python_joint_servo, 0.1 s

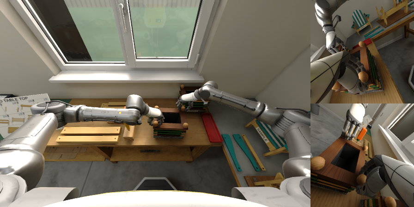R joints 44 57 -55 105 84 -53 -28, 605 -209 189, 1 -2 -100, 27 96 -2, 33, tips 15 26 134, 25 76 135, 6 76 135, -11 71 132. L joints 54 43 -79 123 49 -50 19, 480 -3 191, -1 1 -100, -24 97 2, 33, tips 15 -26 134, 25 -76 135, 6 -75 135, -12 -72 131. Torso joints 851. Base. Head 0 49. Camera 134 0 787, 66 0 -75, 0 -100 0
right.servo_j([0.765, 0.997, -0.959, 1.837, 1.459, -0.918, -0.491])
right.gripper.move(0.033)
right.move_thumb(0.015, 0.026, 0.134)
right.move_index(0.025, 0.076, 0.135)
right.move_middle(0.006, 0.076, 0.135)
right.move_ring(-0.011, 0.071, 0.132)
left.servo_j([0.936, 0.757, -1.370, 2.151, 0.851, -0.877, 0.326])
left.gripper.move(0.033)
left.move_thumb(0.015, -0.026, 0.134)
left.move_index(0.025, -0.076, 0.135)
left.move_middle(0.006, -0.075, 0.135)
left.move_ring(-0.012, -0.072, 0.131)
torso.move(0.851)
base.move(0.000, 0.000, 0.000)
head.move(-0.001, 0.848)

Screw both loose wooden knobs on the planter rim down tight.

right.servo_j([0.882, 0.906, -0.957, 1.614, 1.798, -1.211, -1.134])
right.gripper.move(0.029)
right.move_thumb(0.016, 0.030, 0.134)
right.move_index(0.025, 0.074, 0.135)
right.move_middle(0.006, 0.073, 0.135)
right.move_ring(-0.011, 0.070, 0.132)
left.servo_j([0.733, 0.651, -1.273, 2.213, 0.397, -1.216, 0.858])
left.gripper.move(0.028)
left.move_thumb(0.016, -0.030, 0.134)
left.move_index(0.025, -0.072, 0.135)
left.move_middle(0.006, -0.071, 0.135)
left.move_ring(-0.012, -0.070, 0.131)
base.move(0.000, 0.000, 0.001)
head.move(-0.004, 0.848)
